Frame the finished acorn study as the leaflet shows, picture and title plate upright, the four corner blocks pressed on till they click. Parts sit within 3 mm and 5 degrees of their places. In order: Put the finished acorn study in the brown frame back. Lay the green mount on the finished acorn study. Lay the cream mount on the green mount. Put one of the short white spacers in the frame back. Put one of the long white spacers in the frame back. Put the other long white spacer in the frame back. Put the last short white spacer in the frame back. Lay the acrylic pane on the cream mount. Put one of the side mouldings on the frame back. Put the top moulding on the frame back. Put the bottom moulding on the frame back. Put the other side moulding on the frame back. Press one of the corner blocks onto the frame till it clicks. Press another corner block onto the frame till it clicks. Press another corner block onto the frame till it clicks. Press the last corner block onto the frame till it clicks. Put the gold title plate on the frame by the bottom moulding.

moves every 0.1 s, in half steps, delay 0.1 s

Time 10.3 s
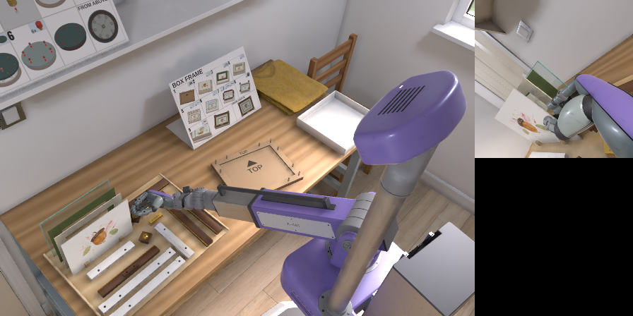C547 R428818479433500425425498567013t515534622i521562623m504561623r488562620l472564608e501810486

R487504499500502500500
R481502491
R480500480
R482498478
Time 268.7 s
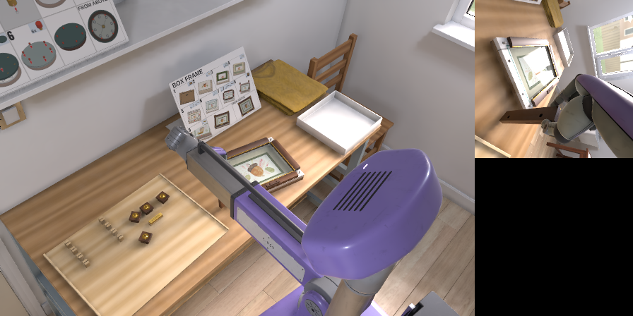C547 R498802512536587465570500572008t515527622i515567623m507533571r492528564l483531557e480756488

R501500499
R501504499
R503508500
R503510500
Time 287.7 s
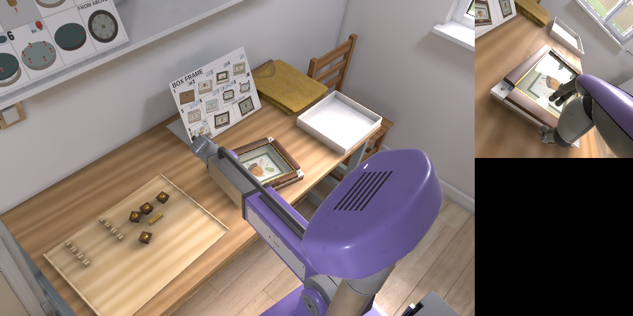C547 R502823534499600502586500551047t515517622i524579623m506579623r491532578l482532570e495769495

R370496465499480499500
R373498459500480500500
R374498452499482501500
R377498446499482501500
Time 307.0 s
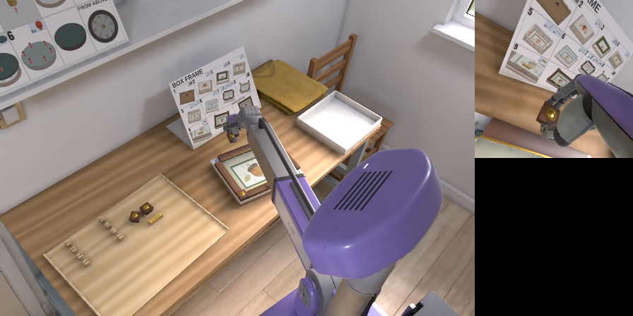C547 R513821581500600500464500593033t515522622i524569624m507570623r492528564l484531556e530768531

R608498538501488501500
R610498533500488500500
R612498528500488500500
R606500522501488499500
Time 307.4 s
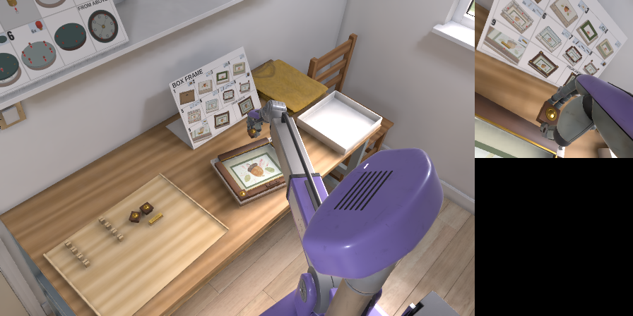C547 R535821589500600500456500590033t515522622i524569624m507570623r492528564l484531556e551768540

R594508517501490499500
R569520510500492500500
R536530505
R511526499
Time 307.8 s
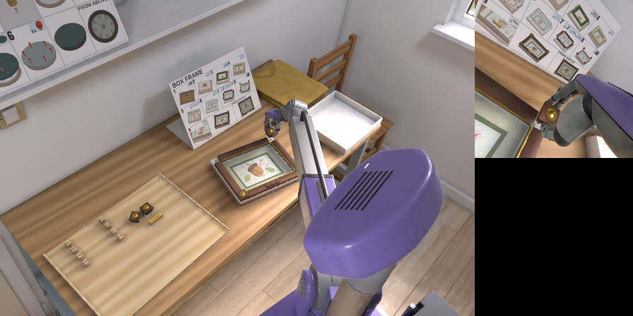C547 R552824593499600500449499586033t515522622i524569624m507570623r492528564l484531556e569770545

R501512499
hold
hold
hold
Rt504518495i498488497r499501498l500500501
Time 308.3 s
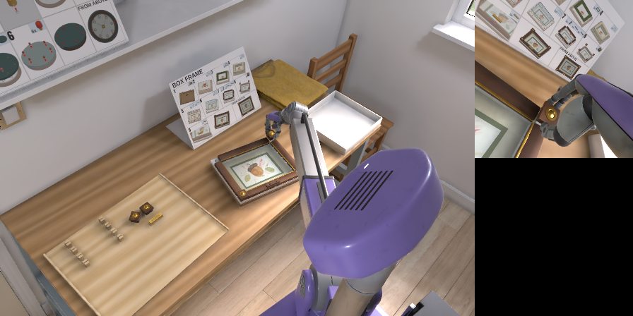C547 R552827593500600500450500586033t515522622i524569624m507570623r492528564l484531556e570773545

hold
hold
R500498497
Rt501519496
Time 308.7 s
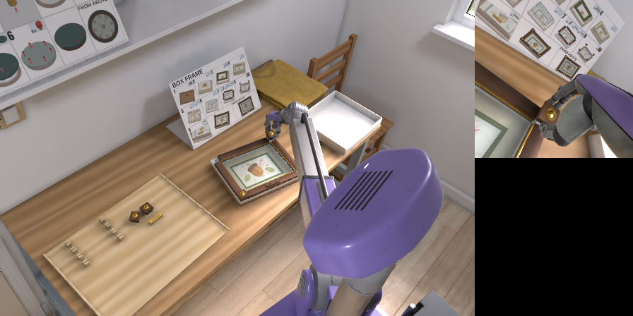C547 R552827593500600500450500586033t517521622i524569623m507570623r492529564l483531556e570773545

hold
hold
R501496499501498499500
R501498499503496497500
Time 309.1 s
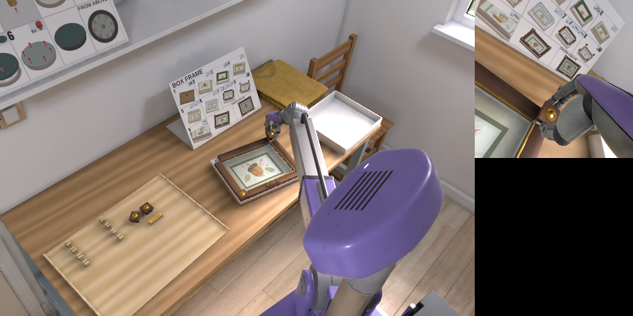C547 R552827593500600501449500586033t517521623i524569623m507570623r492529564l483531556e570773545

R503500500503496497500
R501504499
R501506499
R500508497
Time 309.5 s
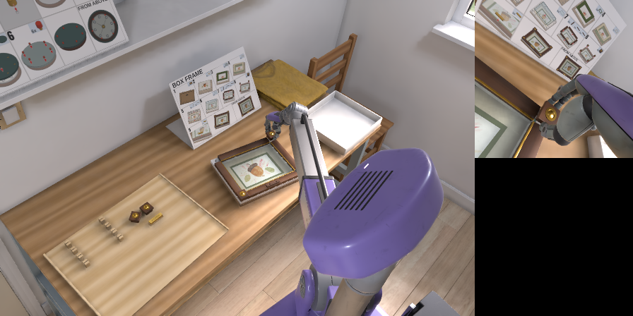C547 R552828593501600502448499585033t516521623i524569623m507570623r492529564l483531556e570774545

R500508497t501519495
R500508497
R500498497
hold
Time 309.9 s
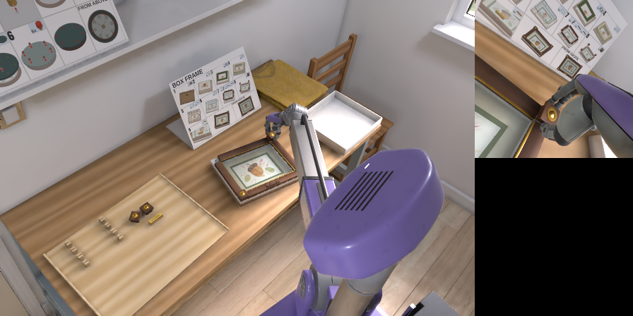C547 R553829593501600502448499585033t515522622i524569623m507570623r492529564l483531556e570775545

hold
hold
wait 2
R499498499
R500494497
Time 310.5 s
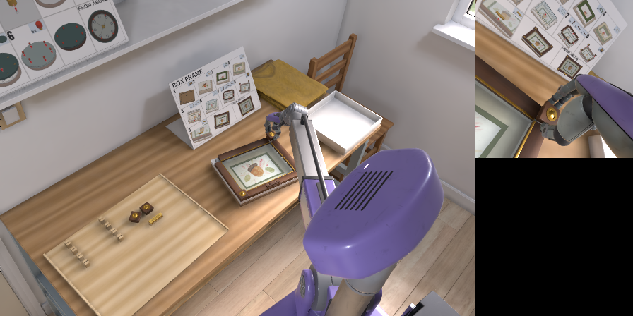C547 R552829593501600502448499585033t515522622i524569623m507570623r492529564l483531556e570775545

R500490497501500499500
R499492499504502493500
R496496499506504487500
R497500497506504490500
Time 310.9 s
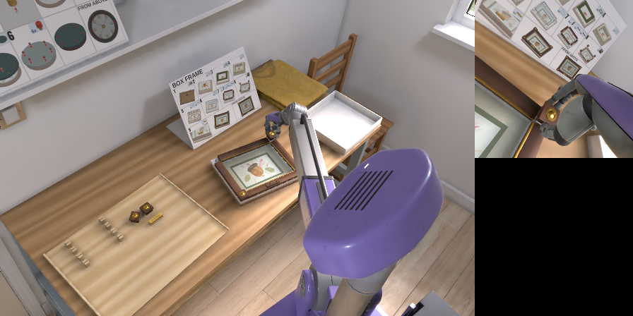C547 R552828593503600503448499585033t515522623i524569623m507570623r492529564l483531556e569774545

R497504497
R499506499
R501508499
R500510497
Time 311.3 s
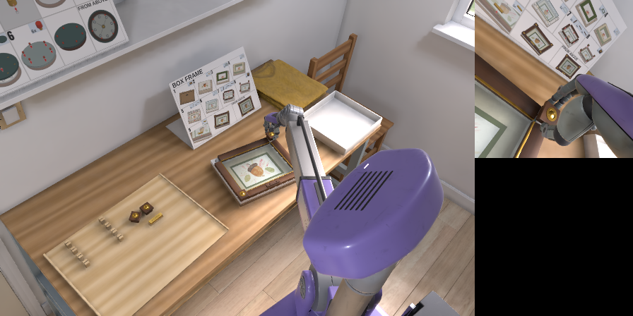C547 R552828593508600505450499586033t515522622i524569623m507570623r492529564l483531556e566774543

R500498500
R499496499
hold
hold
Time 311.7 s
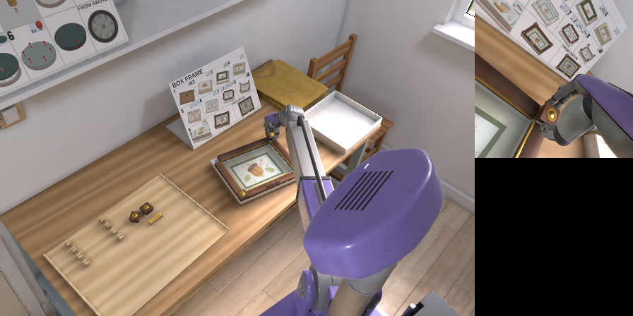C547 R552829593508600505450499586033t515522623i524569623m507570623r492529564l483531556e566775543

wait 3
R500494497
R500490497
R500490497500502497500
R498492496500502492500
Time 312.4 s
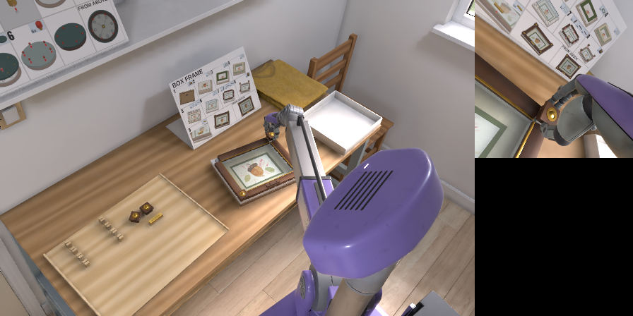C547 R552828593508600505450499586033t515522623i524569623m507570623r492529564l483531556e566774543

R498496496501502490500
R500500497
R501506499
R501508499
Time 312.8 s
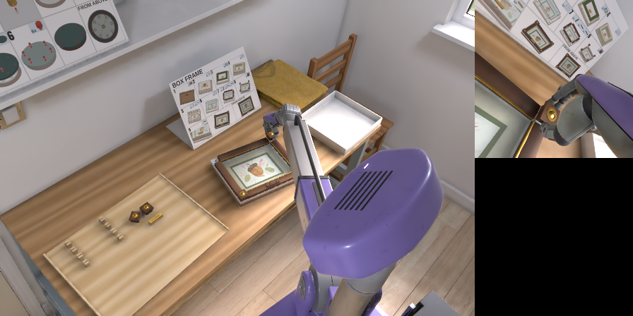C547 R552828592513599505451502587033t515522623i524569623m507570623r492529564l483531556e564773542

R501508499
R500508497
R500512497
R500496497t504519495i499489498m499492497
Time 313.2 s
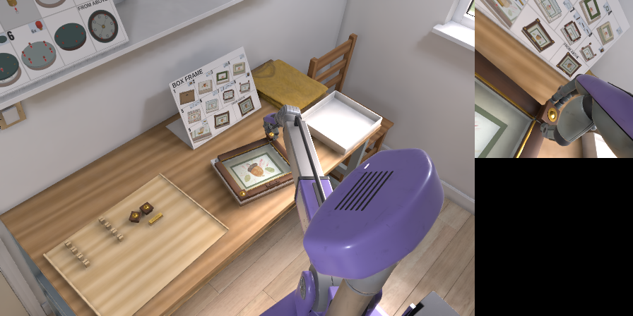C547 R552829592513599505451501587033t514522622i524569623m507570623r492529564l483531556e564774542

hold
hold
hold
hold
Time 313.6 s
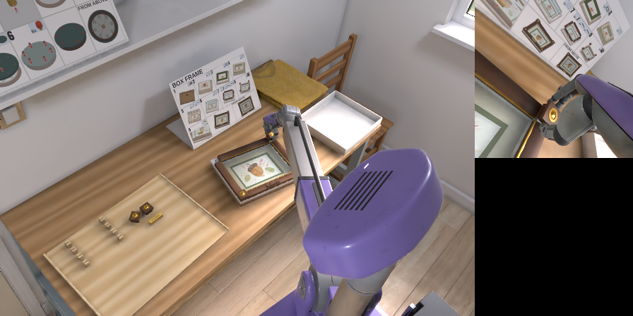C547 R552829592513599505451502587033t516521623i524569623m506569622r492529564l483531556e564774542

hold
R499494499503500497500
R499490499502500494500
R497490497504498487500
R497494497503496481500t501519495m500494498
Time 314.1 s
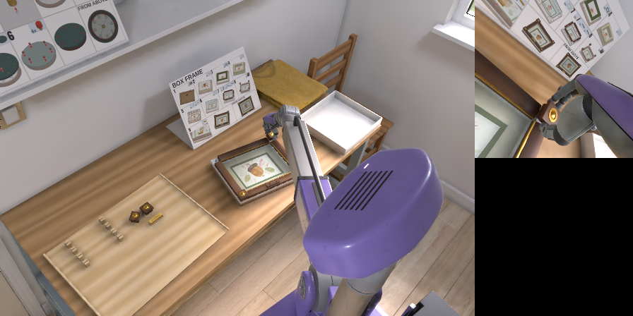C547 R552828592515599506451502587033t516521623i524569623m506569622r492529564l483531556e563774542

R496498499506496478500
R497498500506496478500
R499498499505498483500
R499496499504498487500
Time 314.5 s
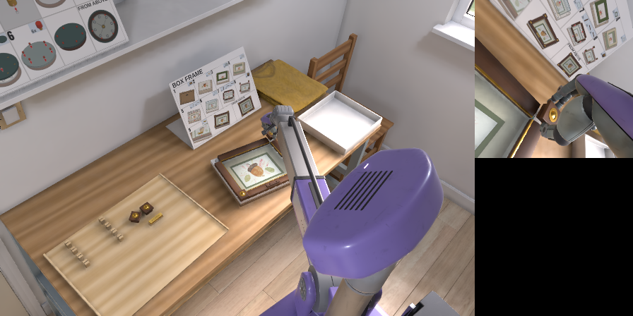C547 R552828593528596510449506586033t516522623i524569623m506570622r492529564l483531556e557773541

R499498499502498491500
R500498497
hold
hold
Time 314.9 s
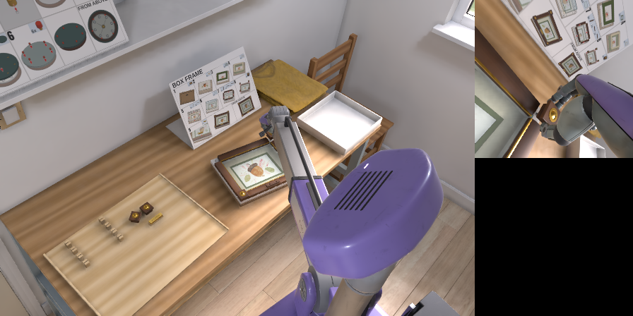C547 R551828593534593512448508585033t516522623i524569623m506570622r492529564l483531556e555773540

hold
R501498499500502500500
R501498499501504501500
R501502499
R501506499t500519494
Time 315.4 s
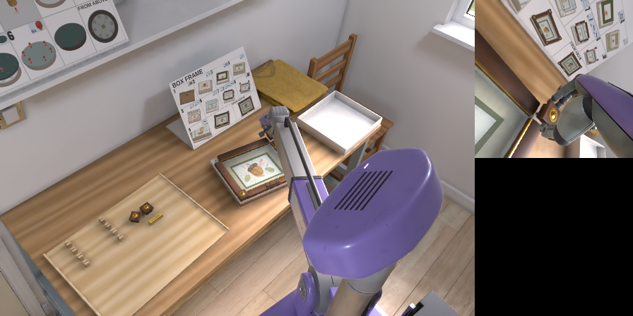C547 R552828593533593512450507586033t516522623i524569623m506570622r492529564l483531556e554774540

R501510499
R500510497
R500508497
R500506497
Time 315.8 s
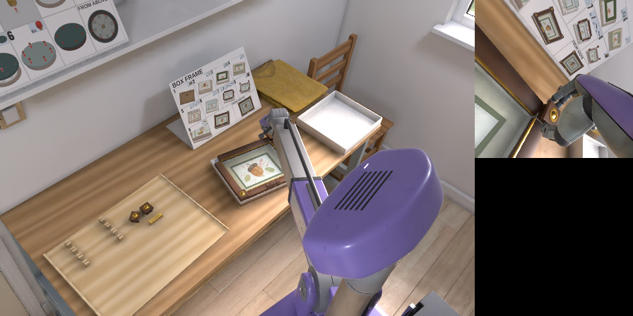C547 R552830592533593512450507586033t514522622i524569623m506570622r492529564l483531556e554776540

R501506499t503518495m500492497
R501506499
R501506499
hold
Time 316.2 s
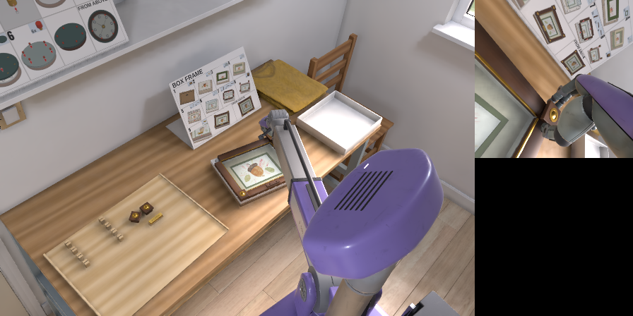C547 R552831592534593512450507586033t514522622i524569623m507570622r492529564l483531556e554777540

R501498499
hold
Rt505519495i498489498
hold
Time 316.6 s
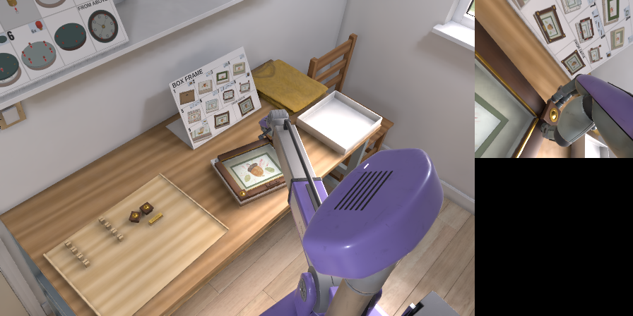C547 R552831592534593512450507586033t514522622i524569623m507570622r492529564l483531556e554777540

hold
hold
Rt503513497i499492499m499495499r500500499
Rt501504500i500498500m500499500l500500501
